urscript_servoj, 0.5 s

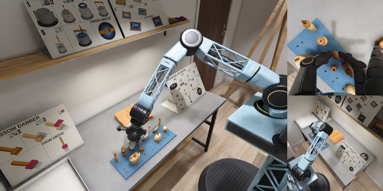R joints -18 64 52 98 97 -45 -30, 531 604 62, 21 18 -96, 77 -63 5, 14, tips 0 -19 176, 30 118 163, 0 18 178, -30 121 160. Torso joints 519. Base. Camera -63 919 880, 66 -49 -57, -63 -78 -6
servoj([-0.3187, 1.1119, 0.9012, 1.7179, 1.6979, -0.7803, -0.5224])
rq_move(232)
set_thumb([0.000, -0.019, 0.176])
set_index([0.030, 0.118, 0.163])
set_middle([0.000, 0.018, 0.178])
set_ring([-0.030, 0.121, 0.160])
set_torso([0.519])
set_base([0.000, 0.000, 0.0000])

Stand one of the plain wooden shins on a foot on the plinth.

servoj([-0.2452, 1.0455, 0.9512, 1.7338, 1.7783, -0.8152, -0.5853])
rq_move(255)
set_thumb([0.000, -0.004, 0.170])
set_index([0.030, 0.105, 0.172])
set_middle([0.000, -0.005, 0.168])
set_ring([-0.030, 0.106, 0.170])
set_base([0.000, 0.000, 0.0001])
